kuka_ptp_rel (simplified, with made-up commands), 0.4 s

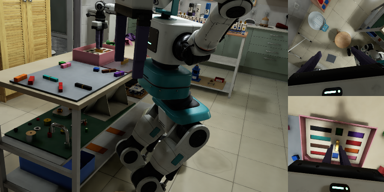R joints 75 117 -73 89 -83 94 19, 191 -676 101, 0 1 -100, -72 -70 0, 25. L joints -13 132 22 75 129 -103 2, 405 472 324, 0 0 -100, 0 -100 0, 128. Torso joints 256. Base. Camera 629 1069 508, -39 -84 -38, -92 38 10

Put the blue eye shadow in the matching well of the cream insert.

R: PTP_REL {A1 -0.43, A2 1.46, A3 4.57, A4 12.72, A5 2.17, A6 2.31, A7 8.35}
R: GRIP(44.6)
